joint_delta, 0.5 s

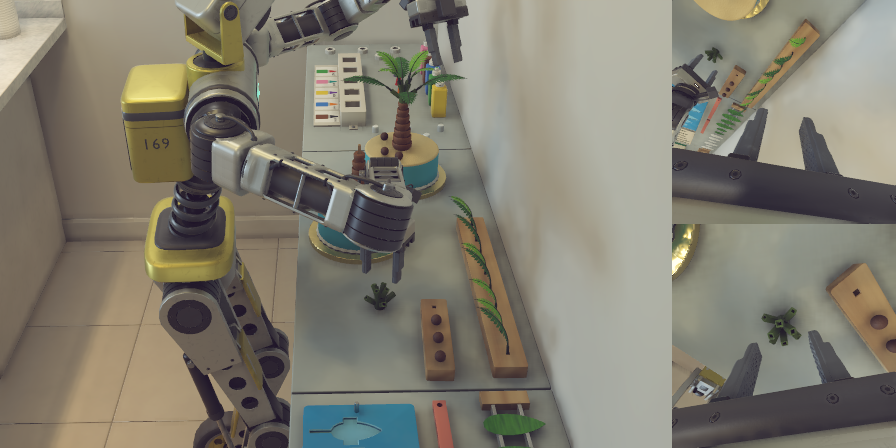R joints 85 43 -108 125 -106 75 30, 325 -141 89, 0 -1 -100, 81 -59 0, 54. L joints 86 39 -49 89 -84 101 -18, 493 153 394, 16 -45 -88, 94 34 0, 37. Torso joints 453. Base. Camera 135 -1393 1001, 7 84 -54, 100 -9 -1

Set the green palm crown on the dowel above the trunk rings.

R474488472478461464504500 L499500500501500500500500
